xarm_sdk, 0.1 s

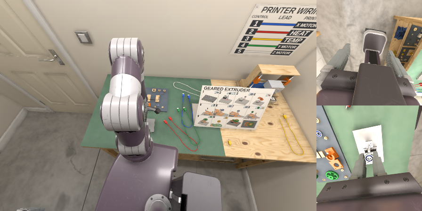R 104 -406 973, -1 -1 -100, -12 99 -1, 20. L 387 145 1072, 0 0 -100, 0 -100 0, 94. Base. Head -79 58. Camera -46 -69 1702, 10 -52 -85, -98 -18 0
right.set_servo_cartesian([104.1, -406.2, 972.8, -179.5, -0.4, -173.1])
right.set_gripper_position(185)
left.set_servo_cartesian([387.3, 144.8, 1072.2, -180.0, 0.0, 0.0])
left.set_gripper_position(850)
base.move(0.0, 0.0, 0.0)
head.move(-79.4, 58.2)

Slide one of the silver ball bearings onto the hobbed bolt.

right.set_servo_cartesian([99.8, -406.7, 959.1, -179.5, -0.4, -173.2])
right.set_gripper_position(0)
left.set_servo_cartesian([387.3, 144.9, 1072.1, -180.0, 0.1, 0.0])
base.move(0.0, -0.2, 0.0)
